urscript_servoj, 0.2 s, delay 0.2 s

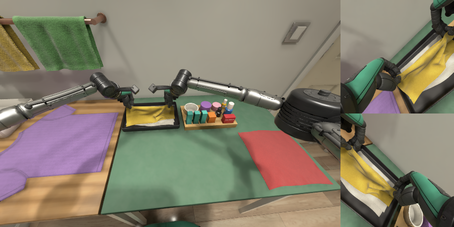R joints 87 28 -88 82 52 -60 52, 633 -50 863, -1 1 -100, 98 18 -1, 0, tips 17 45 121, 23 59 125, 5 56 124, -10 43 56, -22 42 51. L joints 83 42 -83 86 55 -57 42, 635 153 861, -1 0 -100, -99 17 1, 0, tips 19 -50 120, 24 -61 126, 6 -52 123, -10 -43 56, -22 -42 51. Torso joints 227. Base. Head -5 36. Camera 150 -8 1281, 71 -7 -70, -9 -100 1
servoj([1.5192, 0.4861, -1.5405, 1.4243, 0.9162, -1.0416, 0.9160]) # right
rq_move(255) # right
set_thumb([0.017, 0.045, 0.121]) # right
set_index([0.023, 0.059, 0.125]) # right
set_middle([0.005, 0.056, 0.124]) # right
set_ring([-0.010, 0.043, 0.056]) # right
set_little([-0.022, 0.042, 0.051]) # right
servoj([1.4511, 0.7248, -1.4521, 1.5055, 0.9604, -0.9949, 0.7400]) # left
rq_move(255) # left
set_thumb([0.019, -0.050, 0.120]) # left
set_index([0.024, -0.061, 0.126]) # left
set_middle([0.006, -0.052, 0.123]) # left
set_ring([-0.010, -0.043, 0.056]) # left
set_little([-0.022, -0.042, 0.051]) # left
set_torso([0.227])
set_base([0.000, 0.000, 0.0000])
set_head([-0.0874, 0.6296])

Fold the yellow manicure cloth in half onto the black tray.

servoj([1.5048, 0.4304, -1.5645, 1.3013, 0.9284, -0.9741, 0.8769]) # right
set_thumb([0.018, 0.064, 0.112]) # right
set_index([0.021, 0.045, 0.120]) # right
set_middle([0.005, 0.045, 0.118]) # right
set_little([-0.021, 0.041, 0.051]) # right
servoj([1.4275, 0.6633, -1.4564, 1.3873, 0.9613, -0.9417, 0.6972]) # left
set_thumb([0.019, -0.065, 0.112]) # left
set_index([0.021, -0.044, 0.120]) # left
set_middle([0.005, -0.044, 0.119]) # left
set_ring([-0.011, -0.042, 0.056]) # left
set_little([-0.021, -0.041, 0.051]) # left
set_base([0.000, 0.000, 0.0001])
set_head([-0.0873, 0.6281])
